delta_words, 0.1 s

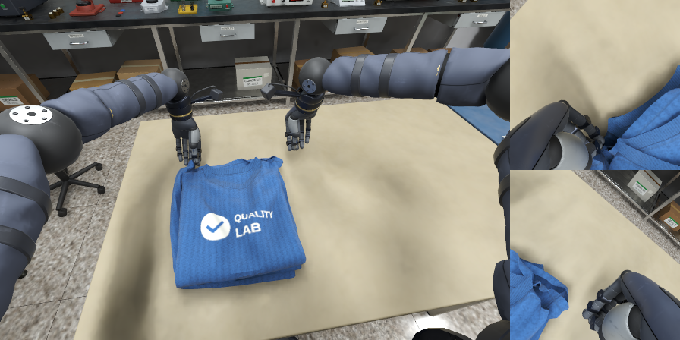R 111 445 482, 4 93 -37, -12 37 92, 0, tips 13 47 121, 24 50 125, 3 53 126, -13 51 121, -27 53 109. L -178 486 461, 8 71 -70, 9 -71 -70, 0, tips 17 -51 120, 21 -57 126, 3 -47 124, -13 -47 121, -27 -49 110. Base. Head -7 49. Camera 547, 0 75 66, 100 0 0

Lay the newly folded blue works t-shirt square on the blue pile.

R right 0t500498501i500500501m500500500r500500500l500500500 L right 0t504473483i499524489m502509495r500500500l500500500 E500500
